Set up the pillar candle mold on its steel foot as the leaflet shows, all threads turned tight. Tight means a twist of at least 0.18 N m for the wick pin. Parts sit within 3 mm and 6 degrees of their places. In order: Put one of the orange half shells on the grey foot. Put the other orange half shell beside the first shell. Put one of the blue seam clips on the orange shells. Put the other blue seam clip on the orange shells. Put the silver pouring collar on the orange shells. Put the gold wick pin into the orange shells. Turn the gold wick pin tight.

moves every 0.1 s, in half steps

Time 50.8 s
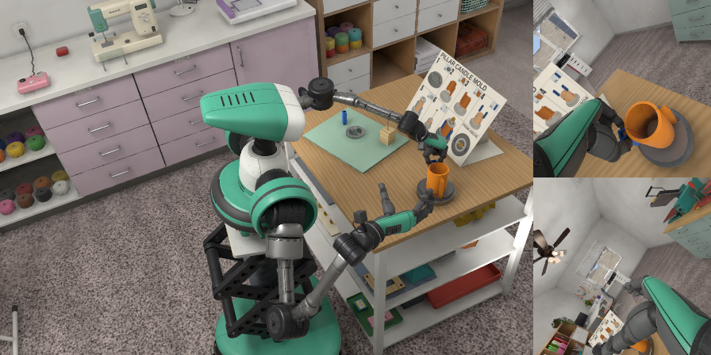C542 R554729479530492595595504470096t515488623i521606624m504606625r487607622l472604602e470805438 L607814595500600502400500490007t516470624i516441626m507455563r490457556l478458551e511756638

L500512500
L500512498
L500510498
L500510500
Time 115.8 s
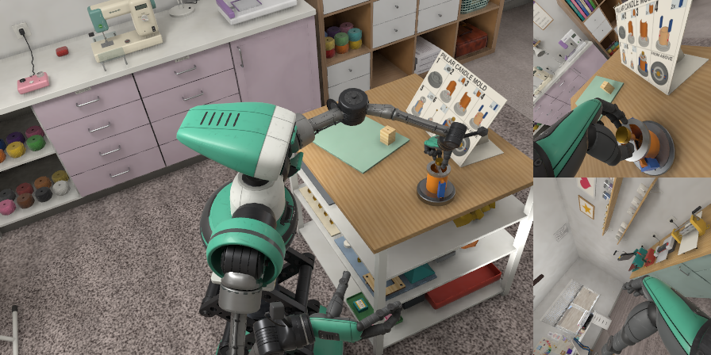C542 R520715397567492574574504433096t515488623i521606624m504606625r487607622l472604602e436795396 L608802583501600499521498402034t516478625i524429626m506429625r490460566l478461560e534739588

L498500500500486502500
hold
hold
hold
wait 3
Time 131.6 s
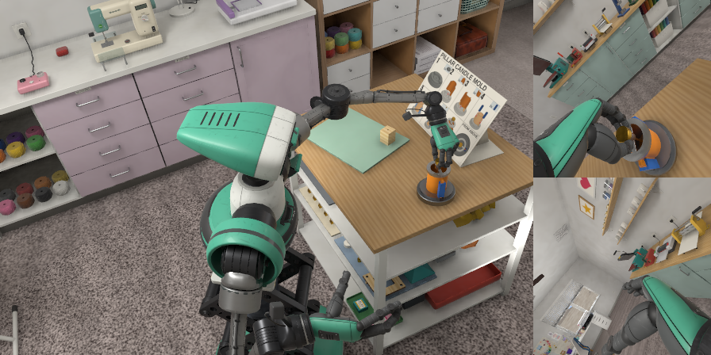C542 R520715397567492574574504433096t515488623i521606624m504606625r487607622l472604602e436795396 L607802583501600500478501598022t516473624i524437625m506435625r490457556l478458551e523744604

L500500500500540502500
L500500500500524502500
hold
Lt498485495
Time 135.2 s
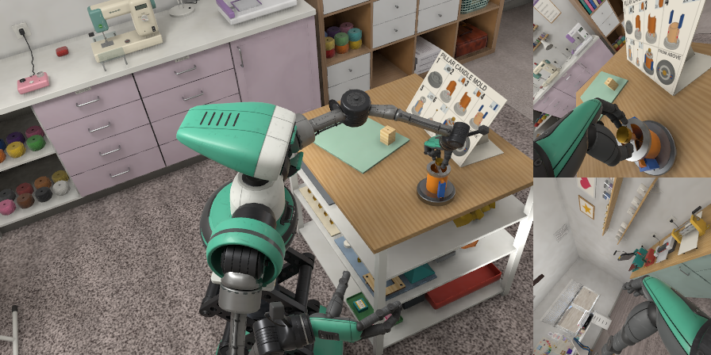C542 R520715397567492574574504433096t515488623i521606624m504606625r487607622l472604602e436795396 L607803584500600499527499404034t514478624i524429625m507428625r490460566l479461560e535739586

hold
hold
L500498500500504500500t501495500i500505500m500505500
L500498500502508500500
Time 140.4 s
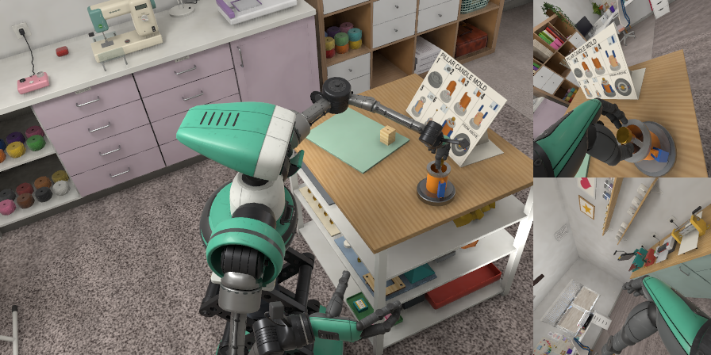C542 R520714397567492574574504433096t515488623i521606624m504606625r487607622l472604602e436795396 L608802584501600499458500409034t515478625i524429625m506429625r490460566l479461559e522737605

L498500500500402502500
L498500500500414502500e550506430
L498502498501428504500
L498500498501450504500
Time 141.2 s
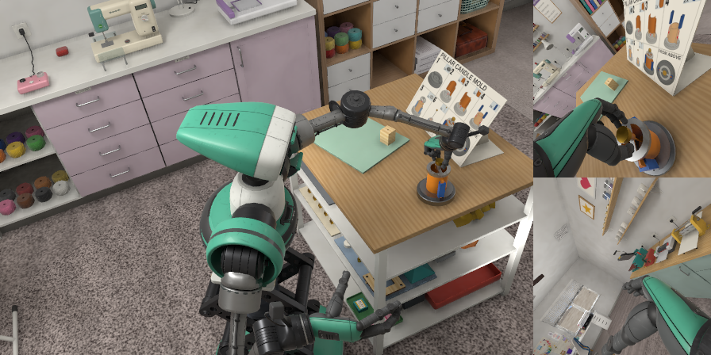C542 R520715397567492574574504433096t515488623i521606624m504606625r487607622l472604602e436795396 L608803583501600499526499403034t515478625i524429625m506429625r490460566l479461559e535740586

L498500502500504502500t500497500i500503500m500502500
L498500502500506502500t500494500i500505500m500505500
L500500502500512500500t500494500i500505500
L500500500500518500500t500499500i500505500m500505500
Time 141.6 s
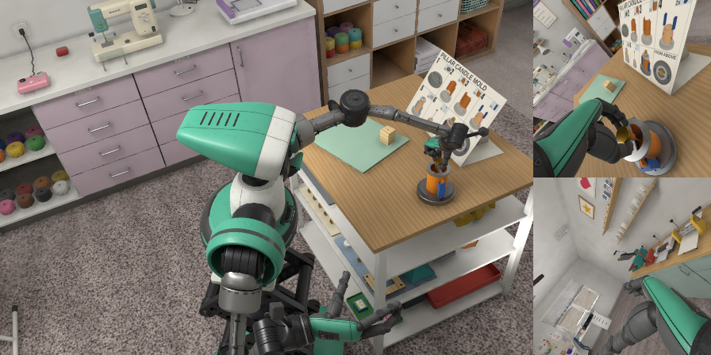C542 R520715397567492574574504433096t515488623i521606624m504606625r487607622l472604602e436795396 L608803584500600499519499402027t515475625i524433625m506433625r490460566l479461559e534739587

L498500500500534500500i500505500m500505500
L500500502500550500500i500505500m500501500
L500498502498570500500i500506500m500499500e462482556
L500498500498586500500t499490498i499502499m500502499
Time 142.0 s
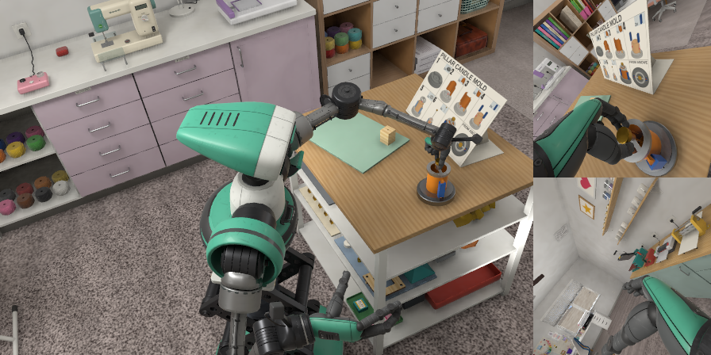C542 R520714397567492574574504433096t515488623i521606624m504606625r487607622l472604602e436795396 L608803584499600499476499403026t516477625i524438626m506434625r490460566l479461559e529737596

L498500498500592500500t500483496i499504498m500506498r500500497l500500498
L498500498500592500500t500478494i498506497m500509497l501500497
L498500500500592500500t500481495i499508497
L498500500498594498500i499509497r500500497l501499497
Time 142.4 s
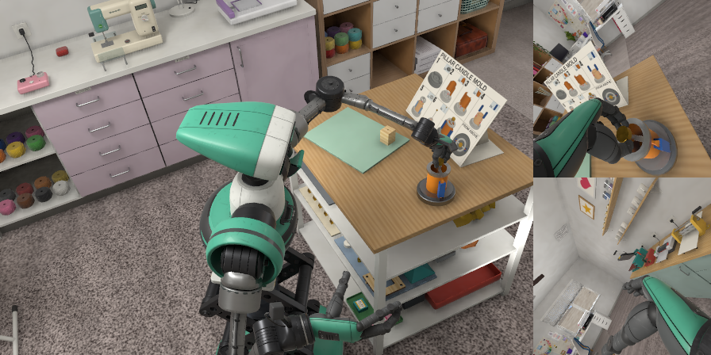C542 R520715397567492574574504433096t515488623i521606624m504606625r487607622l472604602e436795396 L608803583499600500419500441022t517473625i524436625m507435625r490460563l479461557e516738610

L498500500498594498500m499509497e442506545
L498500500498592500500r500500497l500500498
L498500500498588500500r500500497l500500498
L498500500498584500500
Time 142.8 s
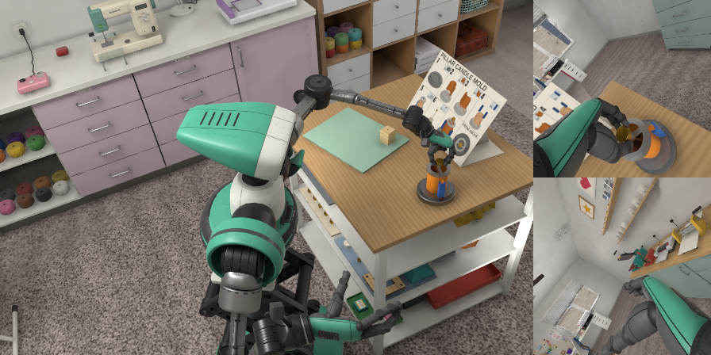C542 R520715397567492574574504433096t515488623i521606624m504606625r487607622l472604602e436795396 L607802583499600500400499505022t516473625i524436625m506435625r491460559l479460554e507739617

L496500501498580498500t499483495r499499497l500499498
L496500503498578498500
L498500502500578500500
L498500500500582502500m500510496r500499499l500499498
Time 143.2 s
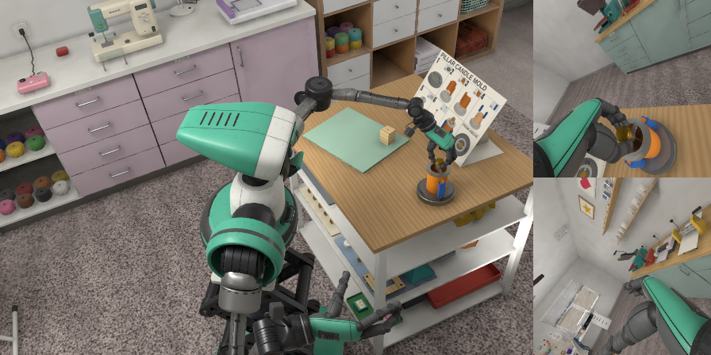C542 R520715397567492574574504433096t515488623i521606624m504606625r487607622l472604602e436795396 L607802583501600501420500560022t516472624i524436625m506435625r490459557l478459552e507741616

L498500500498586502500e548504467
L498500500498590500500
L498500500498588500500r500498499
L498500500498576502500
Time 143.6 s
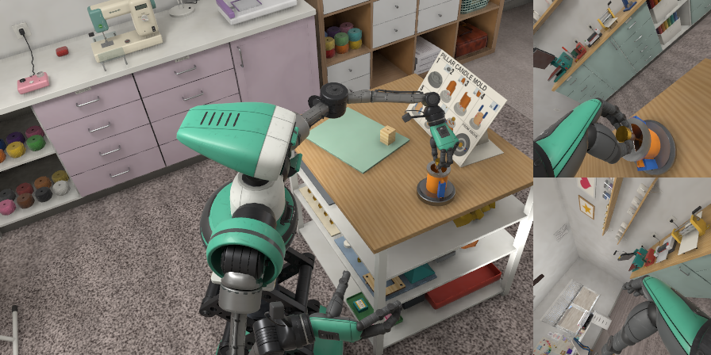C542 R520715397567492574574504433096t515488623i521606624m504606625r487607622l472604602e436795396 L607803583501600500472500596022t515473624i524437625m506435625r490458556l478458551e519743607

L498500500500560502500
L498500500500540500500
L498500498500522500500
L498500498500510500500
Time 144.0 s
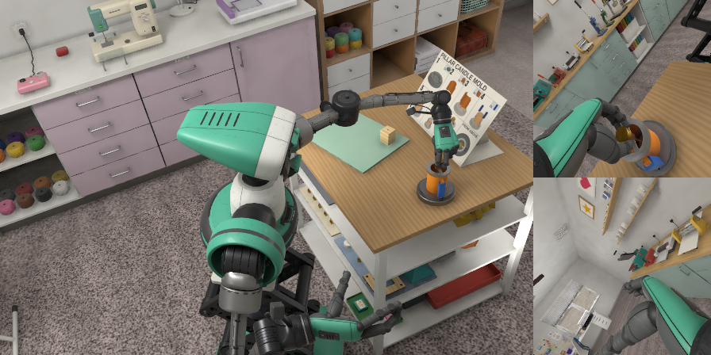C542 R520715397567492574574504433096t515488623i521606624m504606625r487607622l472604602e436795396 L607803583501600500498501600022t515473624i524437625m506435625r490457556l478458551e528745597

hold
hold
Lt502483495i498507498
L500498500500502502500t501492498i499503499m500504498
Lt500499500i500499500m500499500
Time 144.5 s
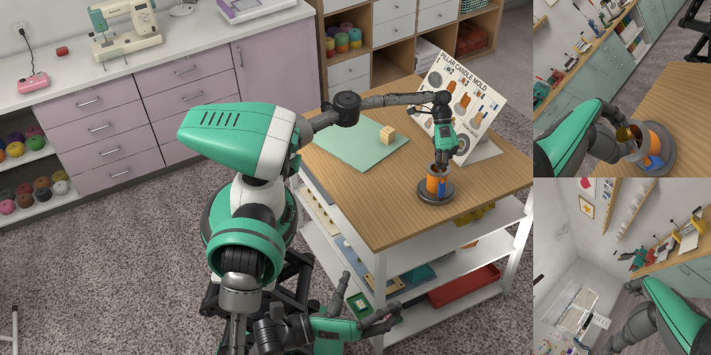C542 R520715397567492574574504433096t515488623i521606624m504606625r487607622l472604602e436795396 L607803583501600499500501600022t515474624i524437625m506435625r490457556l478458551e529746595

L500500498502484500500t500501500
L500500500502462500500t500501500i500498500m500498500e459484553
L500500502500436500500t500501500i500498500m500498500
L500498500500414498500t500503500i500496500m500497500
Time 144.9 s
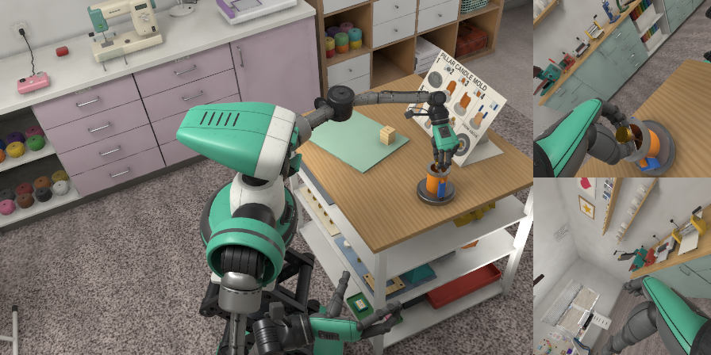C542 R520714397567492574574504433096t515488623i521606624m504606625r487607622l472604602e436795396 L607803583500600501473499596027t514476625i524435625m506433625r490457556l478458551e522743604

L500498500500406498500t500504500i500494500m500496500r500501502l500501501
L502498500500406498500t500502500i500494500r500502506l501502505
L502498500500412498500i500496500m501498500r500502504l500502504
L502496500499418496500i500499500r500501507l501501506
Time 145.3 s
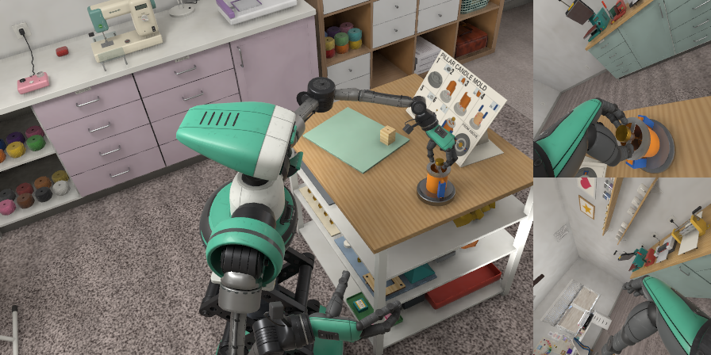C542 R520715397567492574574504433096t515488623i521606624m504606625r487607622l472604602e436795396 L607803583499600501418499558035t514479625i524429625m506429625r490459560l479460554e508741616

L502496500499422496500r500501505l500501504e480488513
L502498500500422498500t501499500r500501505l501501504
L502498500500422498500r500500502l500500502
L502500500500414500500r500500501
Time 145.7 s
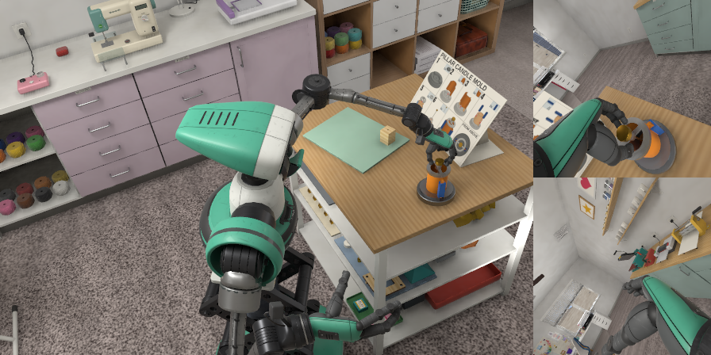C542 R520715397567492574574504433096t515488623i521606624m504606625r487607622l472604602e436795396 L607802583500600500400500503034t515478625i524429625m507429625r490460566l479461559e506739617

L502500500500406500500e537488476
L502500502502404500500
L503498504502402500500
L502500502502402502500e565488444
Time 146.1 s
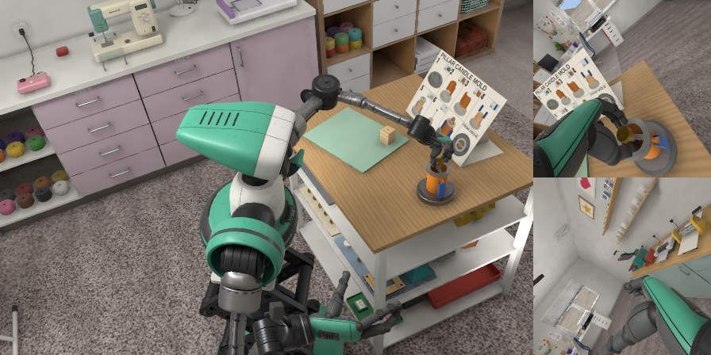C542 R520715397567492574574504433096t515488623i521606624m504606625r487607622l472604602e436795396 L608803584501600499422500437034t515478625i524429625m507429625r490460566l479461559e515737611

L502500500502402502500
L500498500500402502500
L498500500500404502500e562502424
L498500500500414502500
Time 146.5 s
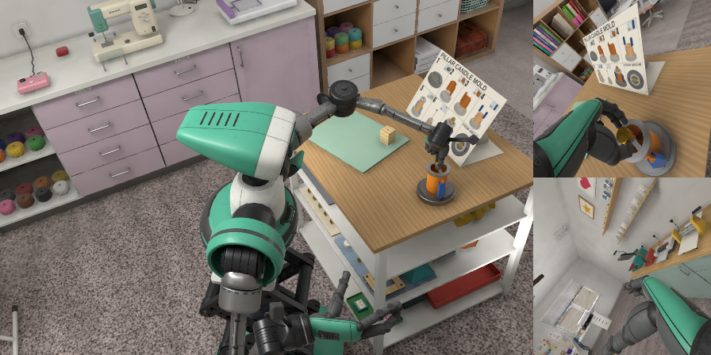C542 R520715397567492574574504433096t515488623i521606624m504606625r487607622l472604602e436795396 L608803584501600499484499401034t515478625i524429625m507429625r490460566l479461559e528737597

L498498498500428502500
L498500498501448504500
L500500498500468502500
L498500500500484500500
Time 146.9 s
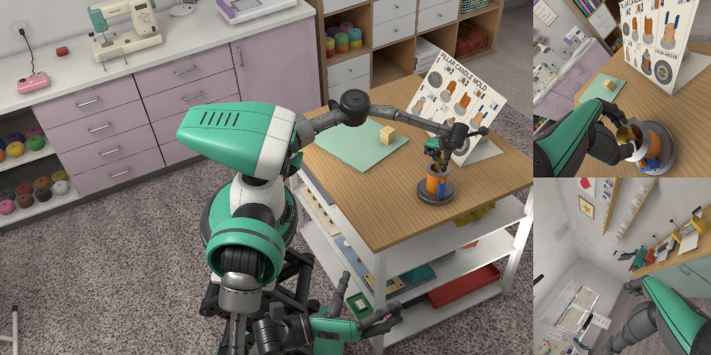C542 R520715397567492574574504433096t515488623i521606624m504606625r487607622l472604602e436795396 L608803584500600499525499403034t515478625i524429625m507429625r490460566l479461559e535739586

hold
hold
hold
L500500500500504502500t500497500i500501500m500502500
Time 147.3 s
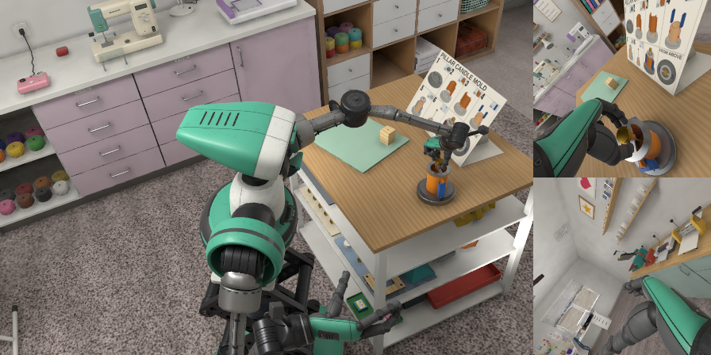C542 R520715397567492574574504433096t515488623i521606624m504606625r487607622l472604602e436795396 L607803584500600499526499404034t515478625i524429625m507429625r490460566l479461559e535739586

L502500498500508502500t500494500i500504500m500505500
L502500498500512500500
L500500500500518498500t500498500i500504500m500505500
L498498502500534500500t500501499i500504500m499500500
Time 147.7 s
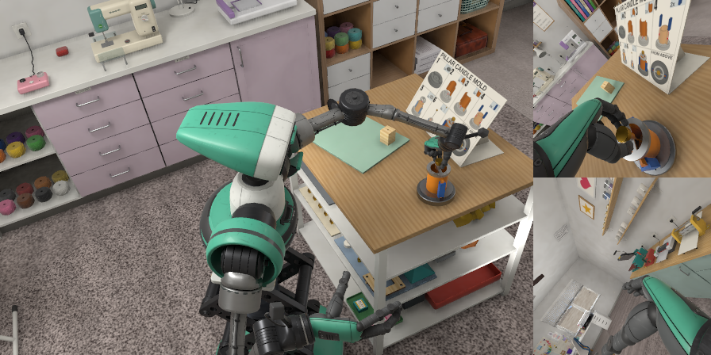C542 R520715397567492574574504433096t515488623i521606624m504606625r487607622l472604602e436795396 L608803583500600499514499401026t516475625i524433625m507433625r490460566l479461559e534739588

L500498502500550500500i500504500e478484540
L500500502500570500500i500504501m500499500
L500500500500586500500i500504500
L498498500500592500500t499500500i500505500
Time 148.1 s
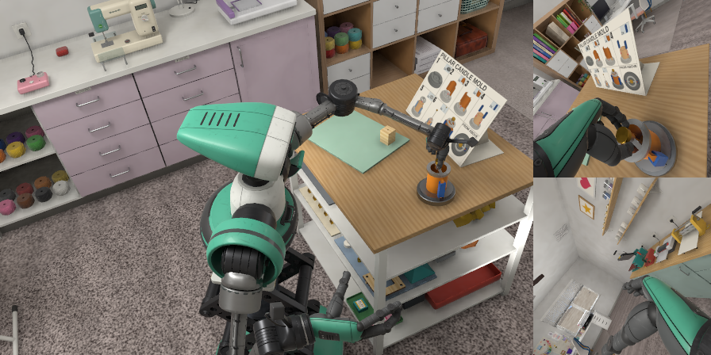C542 R520715397567492574574504433096t515488623i521606624m504606625r487607622l472604602e436795396 L608803583499600500460499409027t516476624i524437626m506433625r490460566l479461559e526736599

L498500500500592500500t500497500i499502499m500502499e439500566
L498500498498592498500t500490498i499505498m500505498r500500498l500500499
L498500498498594500500t501483496i498508497m500508497r500500497l501500497
L498498498500594500500t501483496i498510497e446508542
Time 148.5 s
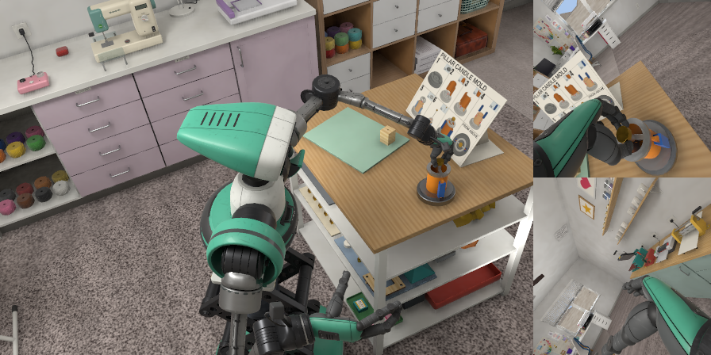C542 R520715397567492574574504433096t515488623i521606624m504606625r487607622l472604602e436795395 L608803583499600500410499456023t516474624i524437626m506435624r490460564l479461557e513738612

L498498498498594498500t500484496i498511497m500507498r500500497
L498498500498588498500r500500497l501500498
L498498500498584500500l500500498
L498500500498582500500r500500497l500500498
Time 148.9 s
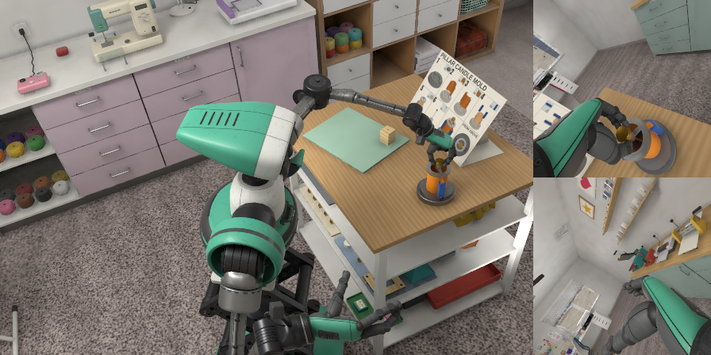C542 R520715397567492574574504433096t515488623i521606624m504606625r487607622l472604602e436795396 L607803583500600501402499520023t516473624i524437626m507435625r491460561l479461555e506739617

L498500500498578498500l500500498
L498498500498578500500r500499497l500499498
L498500500500582500500
L498500500498586500500e546502467
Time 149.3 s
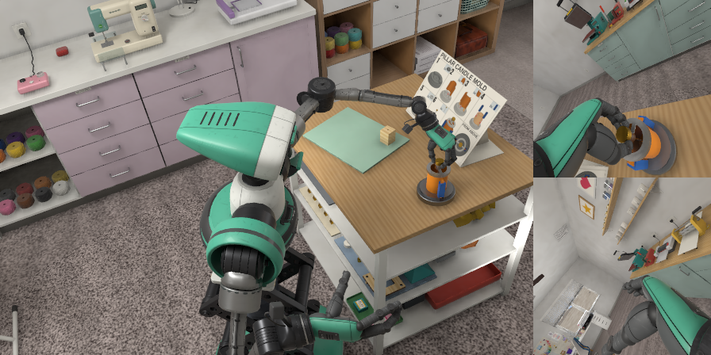C542 R520715397567492574574504433096t515488623i521606624m504606625r487607622l472604602e436795396 L607803583501600501431500572022t515473624i524437626m507435625r491459558l479460553e510741615

L498500500498590502500r499499498l500499499
L498500500500588502500
L498500500500576500500
L498500500498560500500
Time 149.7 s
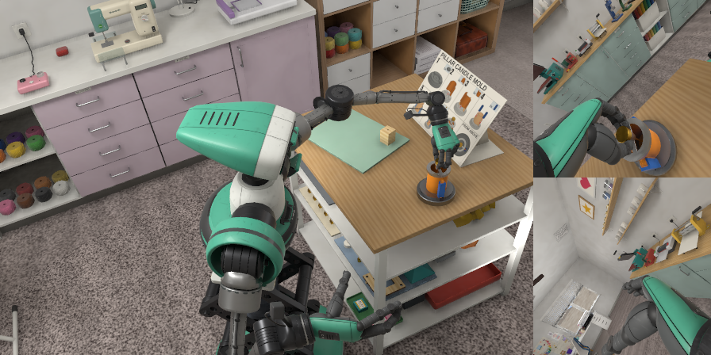C542 R520715397567492574574504433096t515488623i521606624m504606625r487607622l472604602e436795396 L607803583501600500484500599022t515474624i524437626m507435625r490458556l478459552e523743603

L498498500500540500500t501485496r500498499l500499499
L498498498500522500500t501486497i499510497m499506498
L498498498500510502500t501488497i499509497m499505498
Lt501489498i499507498
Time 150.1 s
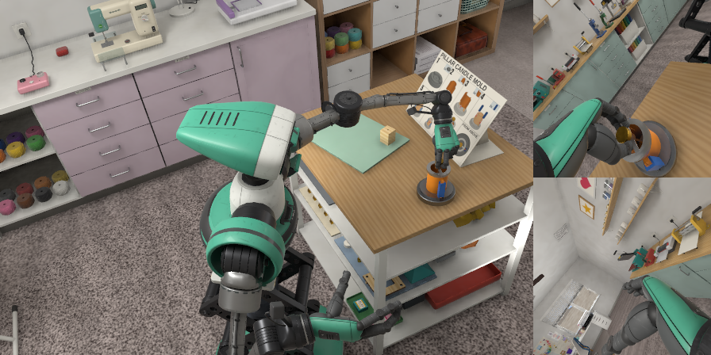C542 R520715397567492574574504433096t515488623i521606624m504606625r487607622l472604602e436795396 L607803583500600499499501600022t515474624i524438625m506436625r490457556l478458551e529745595

L500500500t501487497i498507498
Lt501489497i499506498m500504499
hold
Lt501492498i499505499m500503499
L500498500500502500500t500498500i499501500m500501500
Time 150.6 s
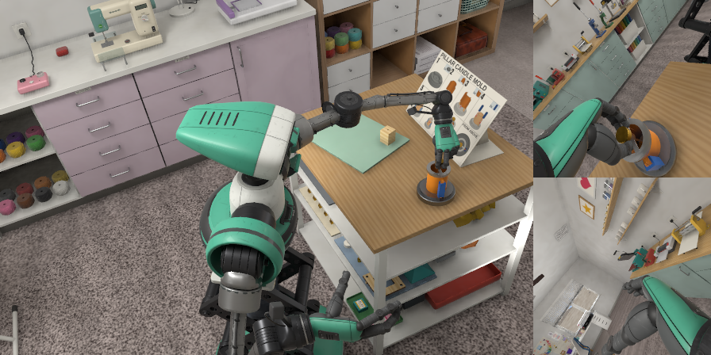C542 R520715397567492574574504433096t515488623i521606624m504606625r487607622l472604602e436795396 L607803583500600499499501600023t515475624i524438626m506436625r490457556l478458551e530745595

Lt500501500i500499500m500499500
L500500498500484498500t500501500i500499500m500499500
L500500500502460498500t500502500i500498500m500498500
L500498502500434500500t500502500i500497500m500497500e432484577
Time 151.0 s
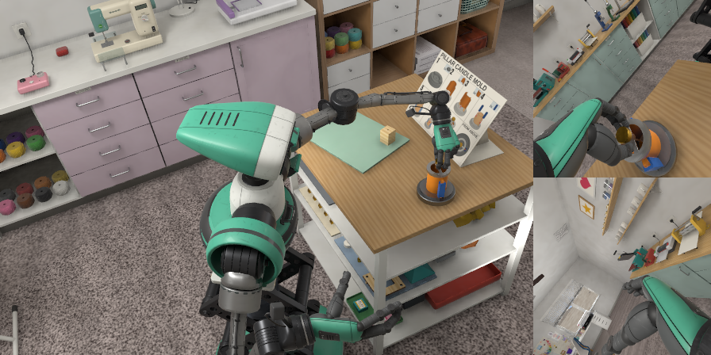C542 R520715397567492574574504433096t515488623i521606624m504606625r487607622l472604602e436795396 L607803583501600500486500599027t515477624i524436626m506434625r490457556l478458551e525744601

L500498502500414500500t500504500i500493500m500495500r500501502l500501501
L498500500500406500500t500502500i500493499r500502504l500502504
L500498500500406498500t500499500m501497500r500504505l501502506e437480550
L502498500499412496500t500498500i500498500r500502506l501501503
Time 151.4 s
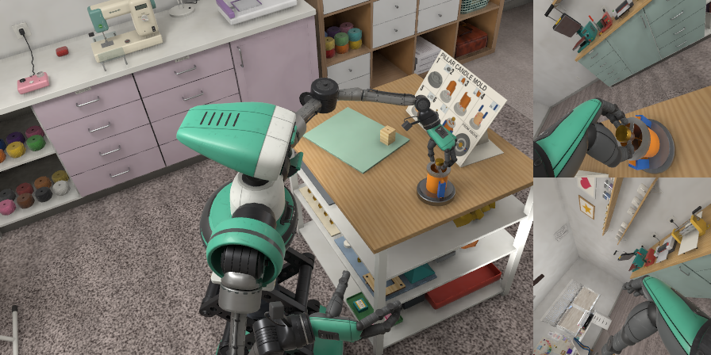C542 R520714397567492574574504433096t515488623i521606624m504606625r487607622l472604602e436795396 L607803583500600501428499569035t515479624i524429625m506430625r490459559l478460554e511741614

L502498498497420496500l500500502
L500498498498422498500l500500502
L502498500500422500500r500500502
L502500502500420500500r500500502
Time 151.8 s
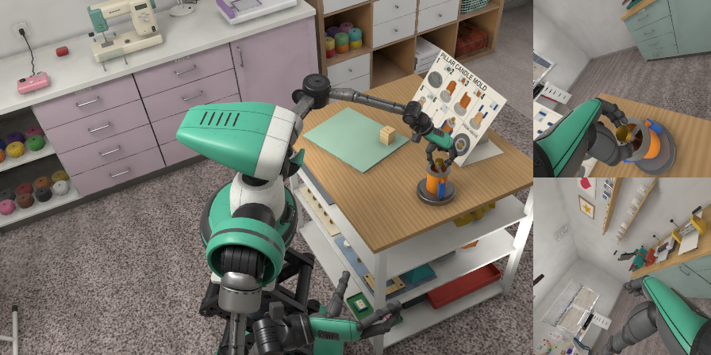C542 R520715397567492574574504433096t515488623i521606624m504606625r487607622l472604602e436795396 L607803583500600500401500517034t515478624i524428626m507429625r490460563l478460557e506739617

L502500500502414500500r500500502l500500502
L502500500502406500500r500500502
L502498502502402500500
L502500502500402500500l501501501
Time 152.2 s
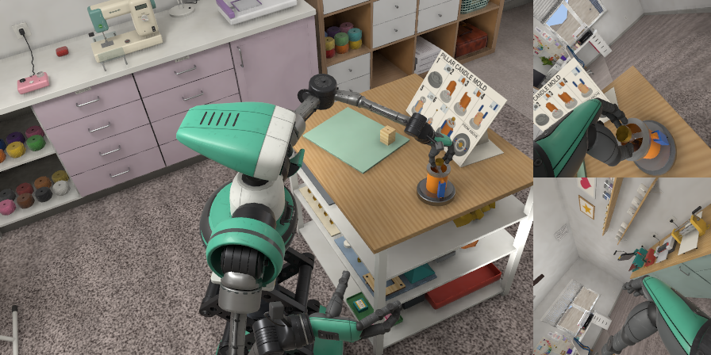C542 R520715397567492574574504433096t515488623i521606624m504606625r487607622l472604602e436795396 L608803583501600499413500451034t515478624i524428626m507429625r490460566l478460559e512738613

L502500502500402502500
L500500502502402502500
L500500500502402502500e564496428
L498500500501404504500
